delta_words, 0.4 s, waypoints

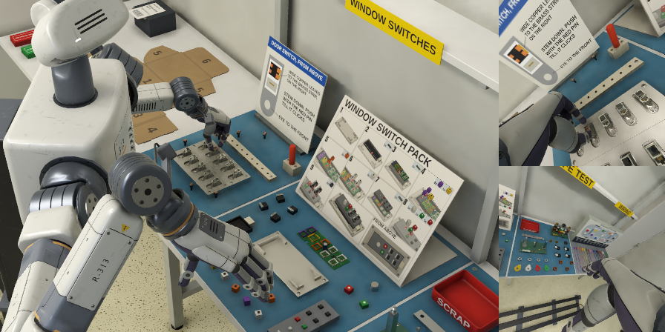R -36 847 783, 0 100 0, 100 0 -5, 96, tips 15 -12 123, 21 106 124, 4 106 125, -13 107 122, -28 104 102. L -95 1349 1772, -8 100 -1, -82 -7 -57, 6, tips 14 -32 125, 16 -62 126, 6 -44 71, -10 -40 63, -21 -39 57. Base. Camera 1392, 0 63 78, 100 0 0

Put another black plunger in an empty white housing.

L left 1 up 5 away 1 tipaway 0 open 1t500501500i500499499m500500503r500500503l500500502 B500500500
